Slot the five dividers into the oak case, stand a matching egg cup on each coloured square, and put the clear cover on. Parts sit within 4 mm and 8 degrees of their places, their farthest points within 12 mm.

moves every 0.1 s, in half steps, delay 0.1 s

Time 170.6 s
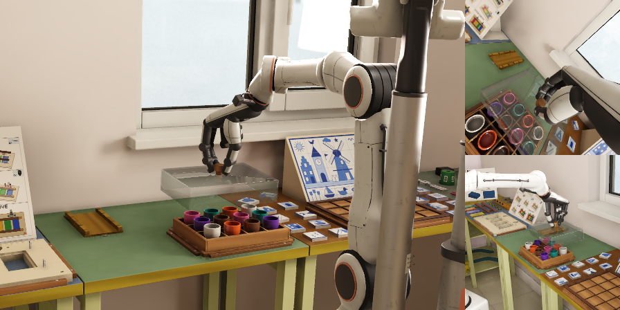C512 R497601693496600504425494566017t521548676i534586678m509586678r485561579l469560572e569534580

R536526445
R527534459
R514536477
R506532489
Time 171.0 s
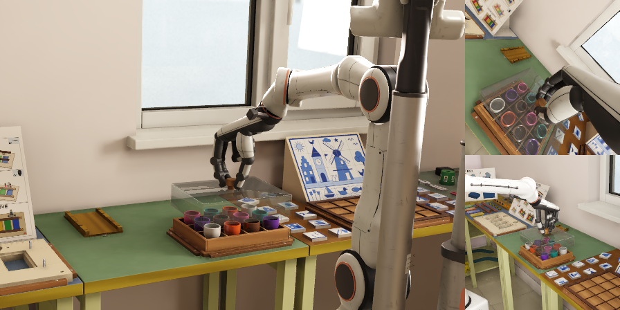C512 R504608682496600503424495565017t521548676i534586678m509586678r485561579l469560572e574533568

R503518497
hold
R500496500
hold
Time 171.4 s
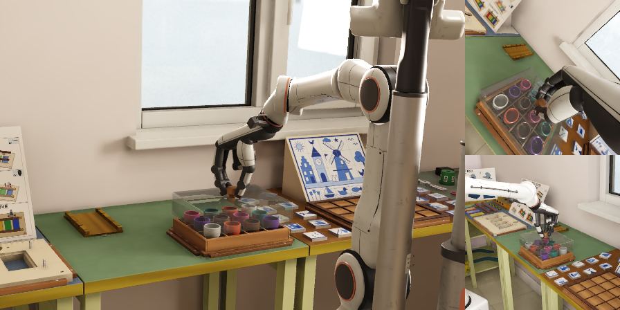C512 R505611681497600502424496565017t521548676i534586678m509586678r485561579l469560572e574533568

hold
hold
R501498499
R503500497500496500500
R503504497
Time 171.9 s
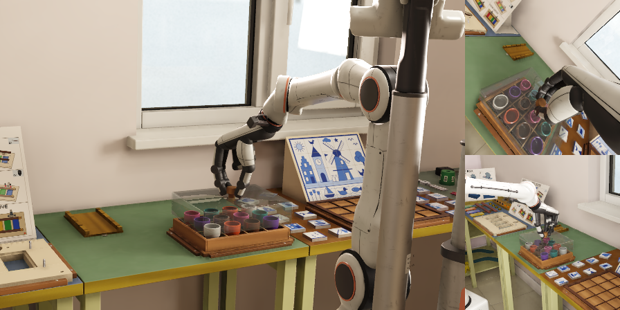C512 R505611681497600502424496565017t521548676i534586678m509586678r485561579l469560572e574533568

R501506499
R501508499
R501508499t503532488i496484494r500501500
R501508499
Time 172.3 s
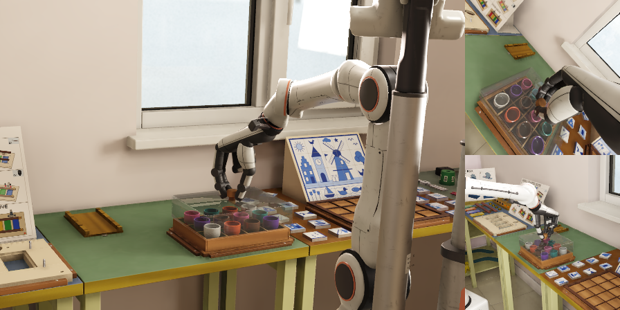C512 R505613681497600502423496564017t521548676i534586678m509586678r485561579l469560572e574533568

R500508500
R500508500
R501508499
R501508499
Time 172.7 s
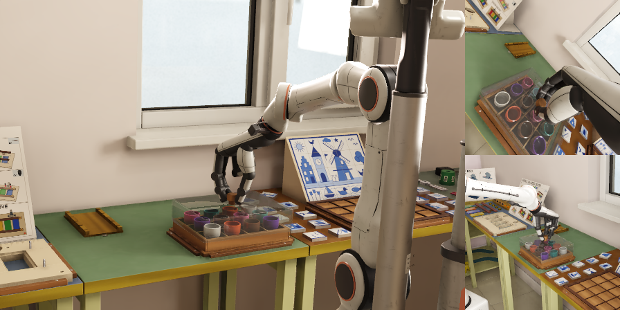C512 R505616681497600502423496564017t521548676i533587678m508586678r486561579l469560572e574533569

R501508499
R500508500
R500508500
R501508499
